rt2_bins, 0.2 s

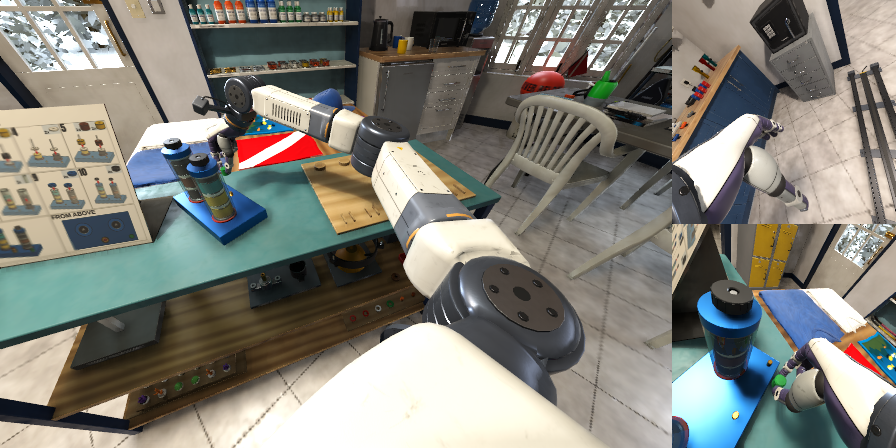R 734 -235 79, -7 23 -97, 98 21 -2, 6, tips 15 33 124, 15 62 125, 6 45 62, -10 43 56, -22 41 51. L 101 731 167, -1 0 -100, 12 -99 0, 96, tips 15 12 123, 21 -106 124, 4 -106 125, -13 -107 122, -28 -104 102. Base. Head -45 44. Camera 108 -58 406, 51 -51 -69, -71 -71 0

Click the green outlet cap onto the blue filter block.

0 146 145 126 130 128 129 255 128 128 128 128 128 128 128 128 128 128 128 128 128 128 128 128 128 128 128 128 128 0 128 128 128 128 128 128 128 128 128 128 128 128 128 128 128 128 128 128 128 128
